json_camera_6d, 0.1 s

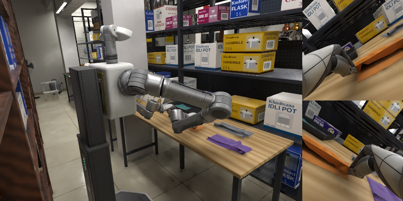R 307 175 1321, 41 74 53, 72 -62 31, 0, tips 17 40 135, 19 53 135, 7 48 68, -11 47 60. L 188 127 1506, 47 76 45, -72 62 -31, 0, tips 17 -43 135, 18 -54 135, 7 -49 68, -11 -47 60. Base. Camera 597, -6 -96 -28
{"right": {"position": [0.307, 0.175, 1.321], "rotation": [-0.559, -0.250, 0.790, 0.718, -0.622, 0.312], "gripper": 0.000, "thumb": [0.017, 0.040, 0.135], "index": [0.019, 0.053, 0.135], "middle": [0.007, 0.048, 0.068], "ring": [-0.011, 0.047, 0.060]}, "left": {"position": [0.188, 0.127, 1.506], "rotation": [0.517, 0.172, -0.838, -0.715, 0.625, -0.313], "gripper": 0.000, "thumb": [0.017, -0.043, 0.135], "index": [0.018, -0.054, 0.135], "middle": [0.007, -0.049, 0.068], "ring": [-0.011, -0.047, 0.060]}, "base": [0.000, 0.000, 0.000]}

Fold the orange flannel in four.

{"right": {"position": [0.307, 0.174, 1.321], "rotation": [-0.560, -0.249, 0.790, 0.718, -0.622, 0.312], "gripper": 0.000, "thumb": [0.020, 0.068, 0.124], "index": [0.023, 0.029, 0.123], "middle": [0.007, 0.048, 0.067], "ring": [-0.011, 0.047, 0.060]}, "left": {"position": [0.188, 0.127, 1.507], "rotation": [0.517, 0.171, -0.839, -0.716, 0.624, -0.313], "gripper": 0.000, "thumb": [0.020, -0.070, 0.124], "index": [0.023, -0.030, 0.123], "middle": [0.007, -0.048, 0.068], "ring": [-0.011, -0.046, 0.061]}, "base": [0.000, 0.000, 0.000]}
